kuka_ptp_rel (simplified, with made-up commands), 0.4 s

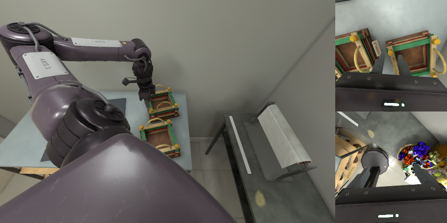R joints 1 138 13 118 -73 47 131, 381 -342 415, 0 0 -100, 0 -100 0, 110. L joints 39 102 -55 111 -72 3 59, 329 490 163, 1 0 -100, 69 72 1, 32. Torso joints 811. Base. Head 50 52. Camera 103 59 696, 39 47 -79, 77 -64 0

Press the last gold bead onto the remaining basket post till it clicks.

R: PTP_REL {A1 -0.31, A2 0.14, A3 0.04, A4 -0.30, A5 0.08, A6 0.07, A7 -0.11}
L: PTP_REL {A1 0.87, A2 15.50, A3 -12.65, A4 2.43, A5 12.28, A6 6.52, A7 -9.65}
L: GRIP(72.4)
